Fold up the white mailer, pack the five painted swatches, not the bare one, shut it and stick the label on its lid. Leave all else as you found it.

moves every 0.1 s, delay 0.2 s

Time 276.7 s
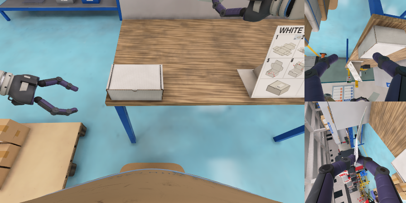C558 R545539359445524580493594467000t500495645i500506646e631529273 L435594311568571518474500597070t500543645i500457645e360537249 E500557

B496527497
B497522497
B497518497
B498513498
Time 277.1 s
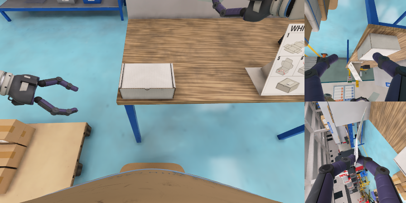C557 R545539359445524580493594467000t500495645i500506646e631529273 L435594311568571518474500597070t500543645i500457645e360537250 E500557

B499508499
hold
hold
R500501498 L503498501
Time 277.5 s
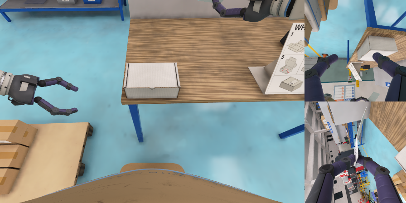C557 R545539359445524580493594467000t500495645i500506646e631529273 L435594311568571518474500597070t500543645i500457645e360537250 E500557

R488515496500498500500t500514493i500477487 L509498515500497500500
R476530494499496500500 L516497530500495500500
R471537495499495500500 L520497537500494500500
R471538494500495500500 L521496538500494500500
